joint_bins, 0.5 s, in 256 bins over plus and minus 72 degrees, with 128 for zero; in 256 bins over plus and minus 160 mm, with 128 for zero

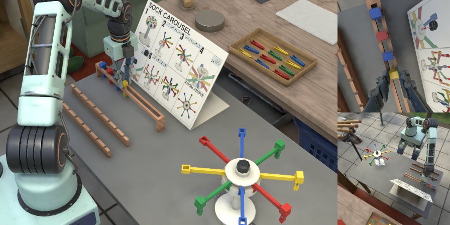R joints -53 54 -16 81 18 48 -63, 463 391 85, 0 -1 -100, 100 7 0, 20. Torso joints 393. Base. Camera -121 -688 1152, 41 57 -71, 82 -58 0

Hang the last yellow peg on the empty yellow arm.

125 117 123 128 127 139 129 0 128 128 128 128
